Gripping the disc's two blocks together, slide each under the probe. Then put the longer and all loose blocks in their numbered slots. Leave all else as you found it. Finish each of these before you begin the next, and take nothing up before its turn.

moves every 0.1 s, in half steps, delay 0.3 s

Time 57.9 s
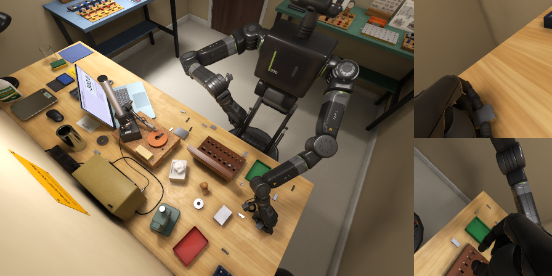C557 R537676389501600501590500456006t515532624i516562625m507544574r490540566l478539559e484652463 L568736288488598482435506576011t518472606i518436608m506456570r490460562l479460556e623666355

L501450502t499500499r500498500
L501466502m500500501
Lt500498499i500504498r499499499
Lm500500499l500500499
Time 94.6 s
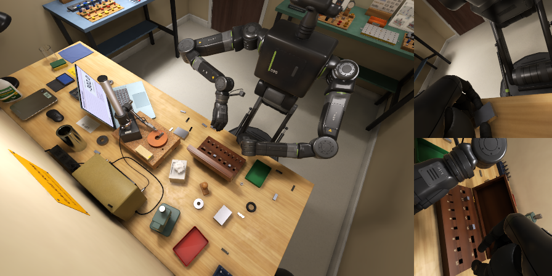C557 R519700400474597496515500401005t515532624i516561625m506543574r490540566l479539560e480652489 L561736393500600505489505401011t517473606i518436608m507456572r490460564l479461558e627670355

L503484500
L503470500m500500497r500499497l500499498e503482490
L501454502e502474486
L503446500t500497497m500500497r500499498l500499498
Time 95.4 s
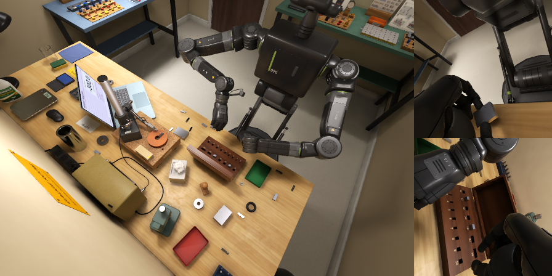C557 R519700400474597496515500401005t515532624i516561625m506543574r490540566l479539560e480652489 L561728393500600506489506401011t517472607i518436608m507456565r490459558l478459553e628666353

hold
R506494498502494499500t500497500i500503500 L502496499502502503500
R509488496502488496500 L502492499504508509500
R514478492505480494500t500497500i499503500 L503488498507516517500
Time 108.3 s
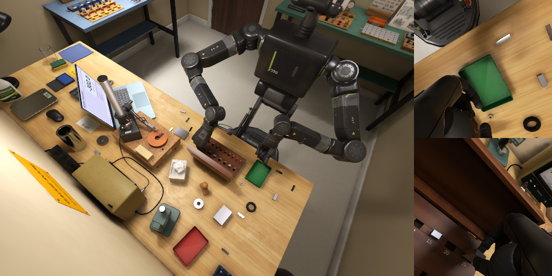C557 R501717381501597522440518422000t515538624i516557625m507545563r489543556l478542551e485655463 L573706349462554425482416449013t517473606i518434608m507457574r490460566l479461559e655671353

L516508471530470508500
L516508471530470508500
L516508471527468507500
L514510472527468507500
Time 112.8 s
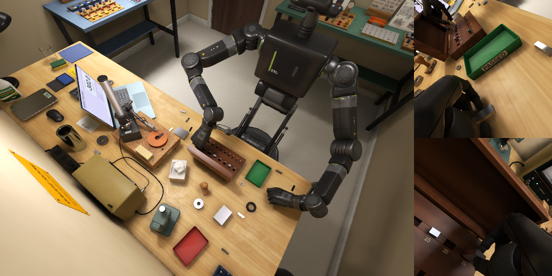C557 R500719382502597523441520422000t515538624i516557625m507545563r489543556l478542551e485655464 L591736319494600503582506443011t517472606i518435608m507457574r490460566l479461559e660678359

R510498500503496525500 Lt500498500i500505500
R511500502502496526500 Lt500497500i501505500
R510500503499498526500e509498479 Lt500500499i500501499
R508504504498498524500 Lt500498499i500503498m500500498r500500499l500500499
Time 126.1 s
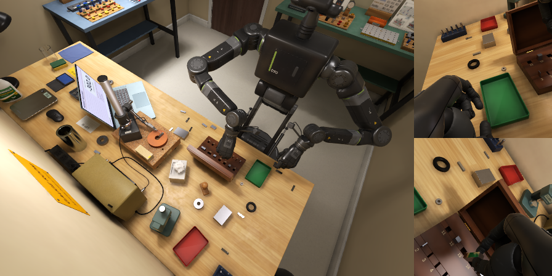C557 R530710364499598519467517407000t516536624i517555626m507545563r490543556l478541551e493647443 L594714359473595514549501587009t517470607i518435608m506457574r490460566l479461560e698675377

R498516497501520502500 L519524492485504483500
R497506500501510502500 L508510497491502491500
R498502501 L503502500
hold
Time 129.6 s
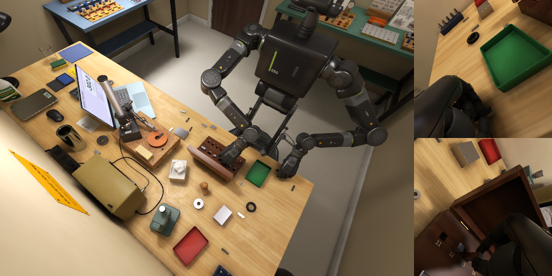C557 R529720361471593523441502420000t517536624i517555626m507545563r490543556l478541551e508652429 L604736353497600496556506583000t518465605i519444607m506457573r490460565l479461558e698679381

L500476503t500493497i501506497m500500497r500500497l500500498
L500462503
L498448501m500500497r500499497l500500498
L498448501
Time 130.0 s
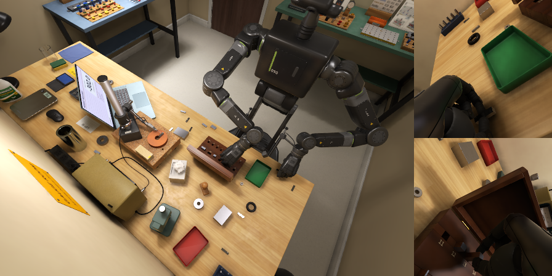C557 R529721362466591523441499420000t516536624i517555626m507545563r490543556l478541551e510652427 L604735353497600496555506583000t518465606i519445608m506457569r490460561l479460555e698678381

L500458500m500500497l500499498
L500476503
Lm500499498r499499499l500499499
hold
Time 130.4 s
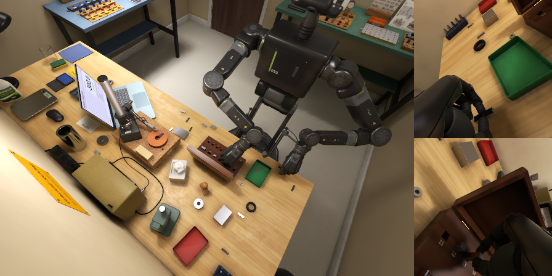C557 R529721362466591523441499419000t516536624i517555626m507545563r490543556l478541551e510652427 L604726353497600495555506583000t517464606i519445608m506457565r490460558l479460553e699675378

hold
Lm500499500r500498499l500499499
hold
hold
R497498502
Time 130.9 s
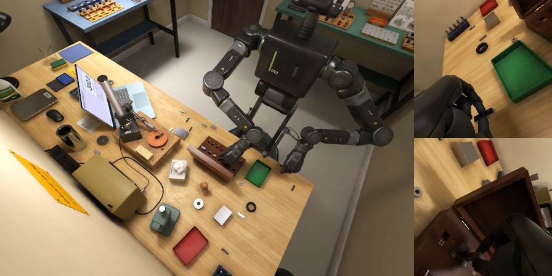C557 R529721362466591523441499419000t516536624i517555626m507545563r490543556l478541551e510652427 L604724353497600495556506583000t517464606i519445608m506455563r490458556l478458551e699675378

hold
hold
hold
R501498502500500503500
R502498503502500506500
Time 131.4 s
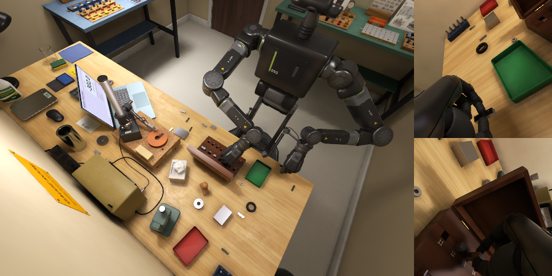C557 R529721362466591523441499419000t516536624i517555626m507545563r490543556l478541551e510652428 L604724353497600495556506583000t517464606i519445608m506455563r490457556l478458550e699675378

R504500502503500508500
R504502502504500509500
R502506503503500508500
R501510502
R500510503
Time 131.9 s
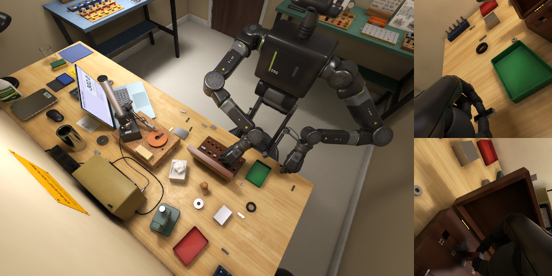C557 R529721362464590524441498419000t516536624i517555626m507545563r490543556l478541551e511652427 L604724353497600495556506583000t517464606i519445608m506455563r490457556l478458550e699675378

R500510503t501508497i501491497
R500506503t500503499i500497499
Rt500499500i500501500
Rt500499500i500501500
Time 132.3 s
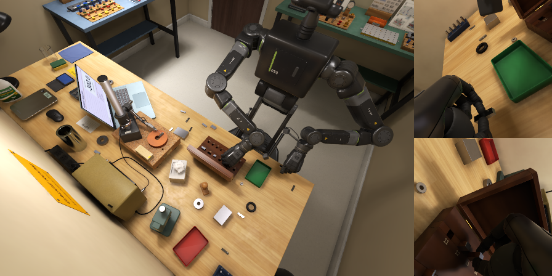C557 R530722362460588526441497419000t516536624i517555626m507545563r490543556l478541551e513653425 L604724353497600495556506583000t517464606i519445608m506455563r490457556l478458550e699675378

Rt500498500i500502500
Rt500498500i500502500
Rt500497500i500504500
Rt500498500i499505500m500500502r500499502l500499501
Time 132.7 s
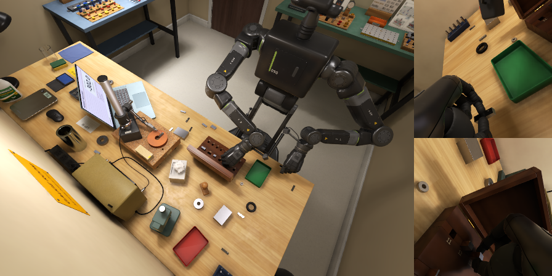C557 R530723362461588526441497419001t516534624i517557626m507545563r490543556l478541551e514654426 L604724353497600495556506583000t517464606i519445608m506455563r490457556l478458550e699675378

Rt499500500i499503500m500499505r500500504l500499504
Rm500499504r500499504l500499503
Rm500499507r501497504l501499505
R498500501r500497504l501499504
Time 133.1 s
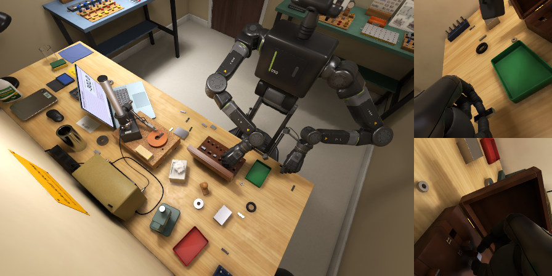C557 R530723362461588526441497419005t516532624i517560626m507545563r490543556l478541551e514654426 L604724353497600495556506583000t517464606i519445608m506455563r490457556l478458550e699675378

Rm500500505r500499505l501499504
hold
hold
R500496503
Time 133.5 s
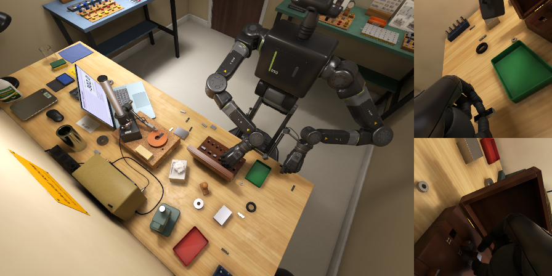C557 R530723362461588526441497419005t515532624i516562626m507543571r490540562l478540556e514654426 L604724353497600495556506583000t517464606i519445608m506455563r490457556l478458550e699675378

R500494503
Lt502494498i501507496
R498494501
R498484501
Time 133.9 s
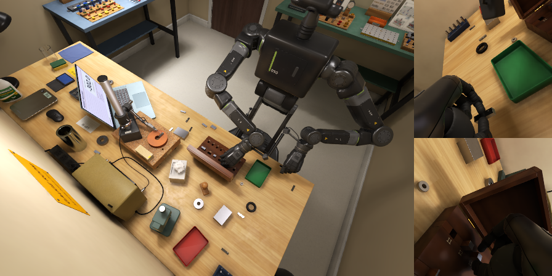C557 R530724362461588526441497419005t515532624i516562626m507543574r490540566l479539559e514654426 L604724353497600495556506583000t517464606i519445608m506455563r490457556l478458550e699675378

R500472503t500497500i499502499
R501464504500492500500i499503499 L495490504504498505500
R501460509502484499500t500497500 L487480507507496510500
R501458514502472496500e463462517 L478466514516494518500
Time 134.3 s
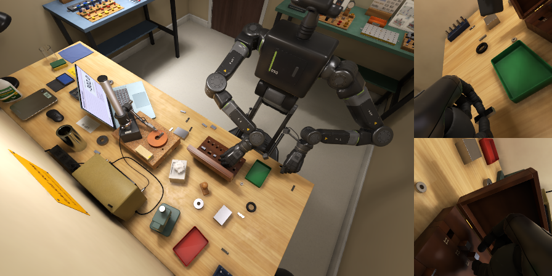C557 R530722362460588526441497419005t515532624i516562626m507543574r490540566l479539559e513653426 L604724353497600495556506583000t518465606i519445608m506455563r490457556l478458550e699675378

R504458519503464493500 L467458519522494526500
R505458524503460493500 L459456525525492531500e503490493
R507460527503460493500 L452460530526492533500e498500497
R506460528504460495500 L450462529526492533500e492512503
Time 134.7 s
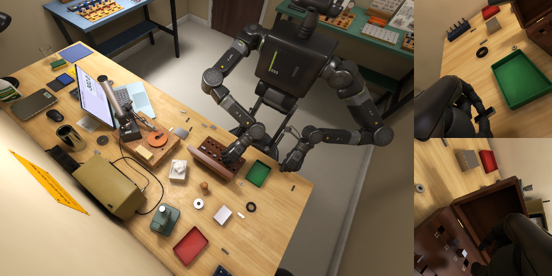C557 R530714363459589521452498412010t515529624i515564625m507543574r490540566l479539559e509649427 L601720355488599502553504585000t518465606i519445608m506455563r490457556l478458550e699674377

R506460528504460495500 L450466529529492533500
R507460530503460493500 L448468530529492533500
R507462530503460493500 L445470533529492533500
R505462531503460493500 L445472533526492533500
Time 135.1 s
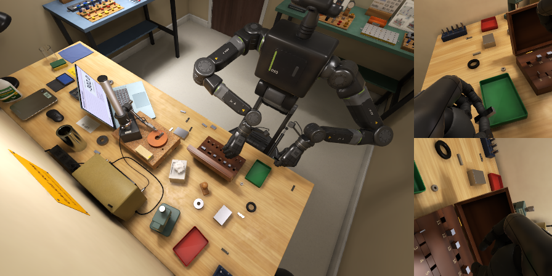C557 R531707368458590511477502403010t515529624i515565625m507543574r490540566l479539559e499641434 L591712361467592518548500588000t518465606i519445608m506455563r490457556l478458550e698674377

R505462531503460493500e464464549 L445474533526492533500
R505462531503460493500e466462549 L445474533526492533500
R505462531503458493500 L445476533526492533500
R505464531504460495500 L446478534526492533500
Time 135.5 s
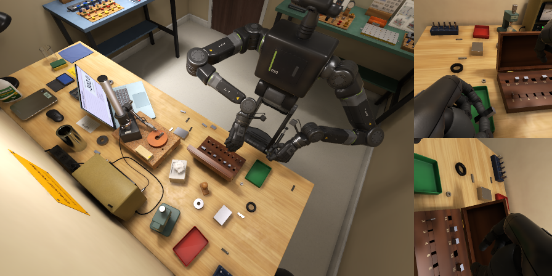C557 R533699373460591501505504400010t515529624i515565625m507543574r490540566l479539559e491635443 L580706368446578533544492590000t518465606i519445608m506455563r490457556l478458550e695680380

R504464529504460495500 L443478534528492532500
R504464529504460495500 L443478534528492532500
R505464531503460493500 L441480535527492534500t500494497
R505462531503460493500 L441480535527492534500
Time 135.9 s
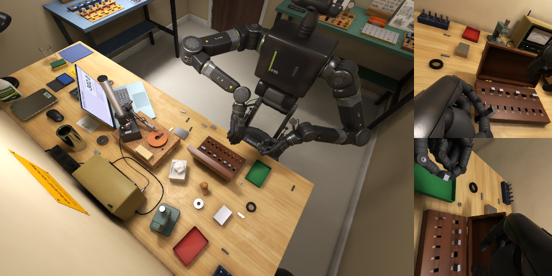C557 R534693378463593493529505404010t515529624i515565625m507543574r490540566l479539559e485628453 L570701374431560541542486590000t518465606i519445608m506455563r490457556l478458550e690689386

R505464531503458493500e488464545 L441480535526490533500
R505464531503460493500 L441482535528490532500
R507464530503460493500 L440484536528492532500
R506464528504460495500 L433482536523494528500
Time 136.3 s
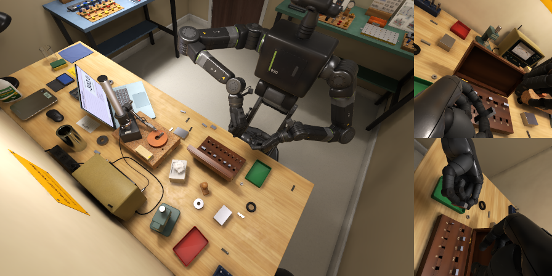C557 R536685384470594485557505418010t515529624i515565625m507543574r490540566l479539559e481623463 L557696381417531546541477588000t518465606i519445608m506455563r490457556l478458550e681699396

R506468525504462495500 L428482537518494522500
R504474519504470495500 L436482531511496515500e431522545
R502482513502480496500 L453488524e449512525
R502490506 L475492513
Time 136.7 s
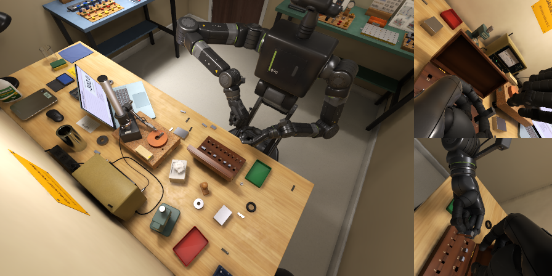C557 R537679389479596479577503436010t515529624i515565625m507543574r490540566l479539559e479617471 L544692388411506545542470586000t518465606i519445608m506455563r490457556l478458550e670707409

R504496502500496500500
L502498499
hold
hold
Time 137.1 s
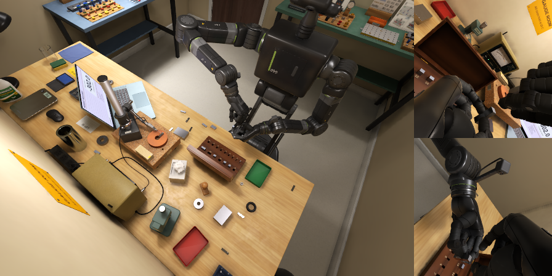C557 R538676392484596478584502446010t515529624i515565625m507543574r490540566l479539559e479617474 L535689393410501544542469585000t518465606i519445608m506455563r490457556l478458550e659710415

hold
hold
R500502497 L503500498
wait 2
R502498499
hold
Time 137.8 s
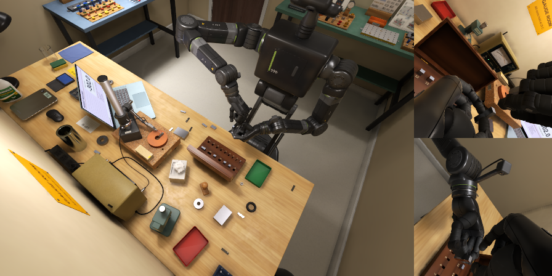C557 R538676392484596478584502447010t515529624i515565625m507543574r490540566l479539559e479617474 L536689393410501544542469585000t518465606i519445608m506455563r490457556l478458550e659710415

hold
R499506498502498496500
R498514497505496494500
R495522496507494490500
R495524496507492490500
R496524498e497518500
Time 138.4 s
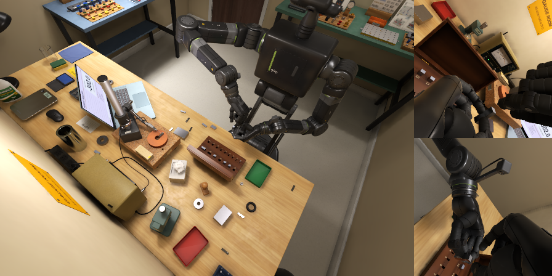C557 R538676391484596478585502447010t515529624i515565625m507543574r490540566l479539559e479617474 L536690392410501544542469585000t518465606i519445608m506455563r490457556l478458550e659710415

R499520498t500502500i500499500e499508498
R502510499t500505500i500497500e500500497 L502498499
R502504499
Rt500504500i500497500
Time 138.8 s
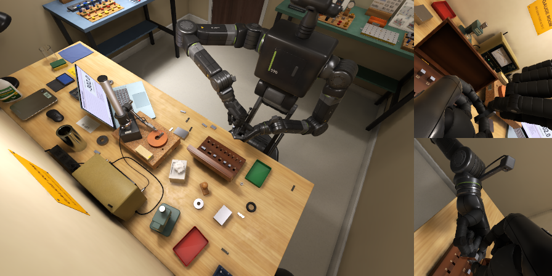C557 R537681391491598481587499450010t515529624i515565625m507543574r490540566l479539559e478622474 L536690392410501544542469585000t518465606i519445608m506455563r490457556l478458550e659710415

R502502499t500504500i500497500
Ri500497500
R502502499t500504500i500496500
Rt500504500i500496500
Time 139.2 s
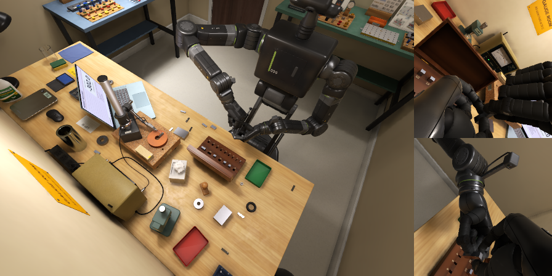C557 R537683391491598482587499451004t515533624i515562625m507543574r490540566l479539559e478622473 L536690392410501544542469585000t518465606i519445608m506455563r490457556l478458550e659711415

Rt500499500i500499500
Rt501503499i501496499m500500499r500500499l500500499
Rt501505498i501495498m500500497r500500497l500500498
Rt501507498i501495498l501500497
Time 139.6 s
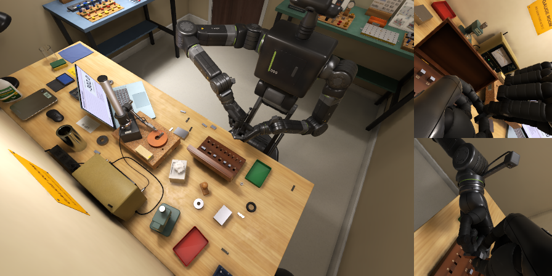C557 R537684391491598481587499451000t515537625i516559626m507543574r490540566l479539559e478622473 L536690392410501544542469585000t518465606i519445608m506455563r490457556l478458550e659711415

Rt500506498m500500497r500500497
Rm500500497r500500497l501501497
R503496500m500500497
Rm500500497r500501498l500501498
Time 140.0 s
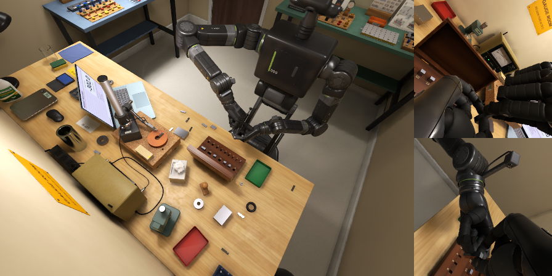C557 R537684391491598481587499451000t515537624i516558625m507543571r490540563l479539557e478622473 L536690392410501544542469585000t517465606i519445608m506455563r490457556l478458550e659711415

hold
hold
Lt500497498i501503498
L502500499500500497500t499500500i500501500
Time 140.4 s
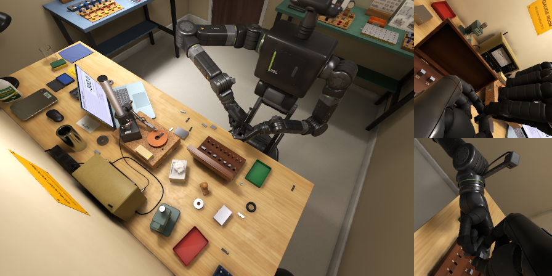C557 R537683391491598482587499451000t515538624i516558625m507544568r490540560l479540554e478622473 L536690392410501544542469585000t517465606i519445608m506455563r490457556l478458550e659711415

Lt500501500i500499500
L500498500498502497500t500502500i499498500
L500498500t501503500i500497499
L502498499498502497500t501503501i500497500
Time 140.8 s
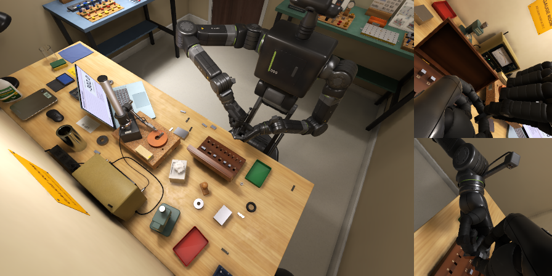C557 R537683391491598482587499451000t515538624i516558625m507544567r490541560l479540554e478622473 L536690392410502544542469585001t517466606i519445608m506455563r490457556l478458550e659711415

L502498499t500506501i499492500m500501504r500502504l500502503
L502496499498500497500t500503500m500501506r500501504l500501503
L500498500m500500506r500502507l501502505
R500500500 L503498498500500497500m500500506l501501503
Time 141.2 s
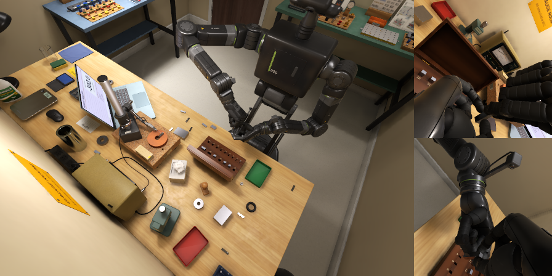C557 R537683391491598481587499451000t515538624i516558625m507544567r490541560l479540554e478622473 L536690392411504545542469585006t518469607i518441608m506455563r490457556l478458551e659710414

R493508497501500502500 L515500494m500501505r500500503
R482522496504500505500 L531498485499502498500t500499500i500501500r500500502l500500502
R465542493506502508500 L544498478494502492500m500500502r500500502
R449562490509504513500 L550498471491500484500l500500502
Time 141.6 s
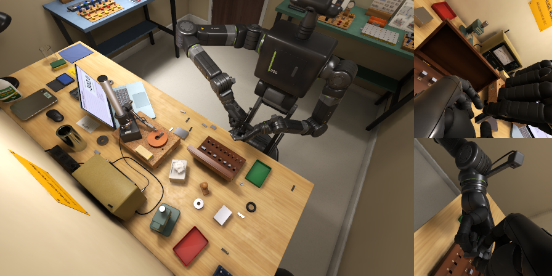C557 R537683391491598481587499451000t515538624i516558625m507544567r490541560l479540554e478622473 L536690392411506545541469586011t518472607i517435608m506456571r490460563l478460556e658710413

R440578489512504516500e503518483 L548500470487500472500r500500501l500500502e529482459
R437584489513504518500e505518476 L542502472483500466500r500500501e518480450
R443586489512506516500t502505499m500501499r500501499e507522473 L537500473481500464500l501500501
R450584492511506515500e507526473 L537504476481500464500
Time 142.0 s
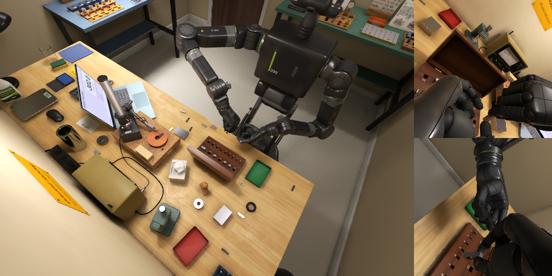C557 R531691390486598485586504450000t515538624i516558625m507544567r490541560l479540554e478625472 L543690388412512545540470586010t518471607i517435608m506457574r490459565l478460558e665709409

R464570494509504513500 L538502475482500461500
R478552496507502510500 L536504474481502460500
R490536497503502508500 L536504474480502462500
R496528498502502506500 L534508475480502462500
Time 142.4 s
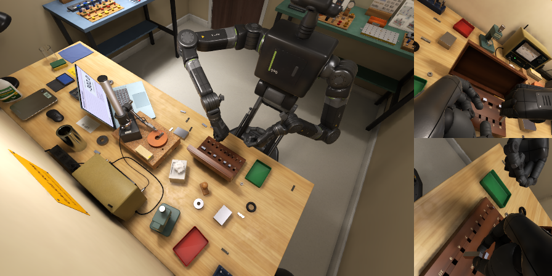C557 R519708388476597494583518448000t516538624i516558625m507544566r490541559l479540554e479629467 L551692383417537542533471590010t518471607i517435608m506457574r490459566l479460559e667705399

R498516501 L534508475482500461500
L534506475482502461500
R501498502 L536508474479506464500
L538510470478510466500
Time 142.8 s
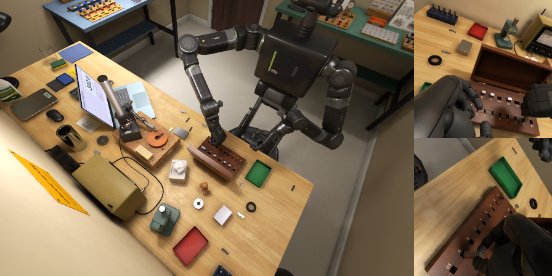C557 R516717388470595498581525447000t516538624i516558625m507545566r490542559l479540554e481632464 L559694377432565535526476594010t518471607i517435608m506457574r490459566l479460559e665702389

L541514468478520474500
L543514467479528481500
L543516467482534488500
L541514468483536493500e578448478
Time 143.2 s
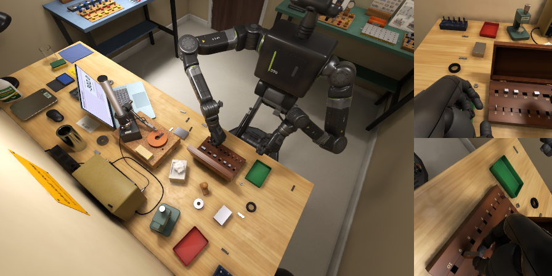C557 R515717388470595498581525447000t516538624i516558625m507545566r490542559l479540554e481633463 L567697371451583527526484595010t518471607i517435608m506457574r490459566l479460559e663697380

L539514472485540496500
L537512473486540501500
L534514473488540501500
L534514473488540501500
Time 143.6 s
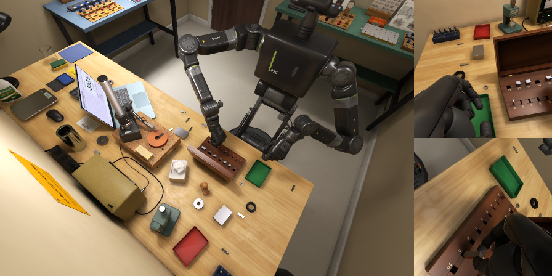C557 R516717388470595498581525447000t516538624i516558625m507545566r490542559l479540554e481633463 L575701364464590526546493589010t518471607i517435608m506457574r490459566l479460559e675689374

L534512473487540502500
L534514475487540502500
L534514475488540501500
L534514475488540501500
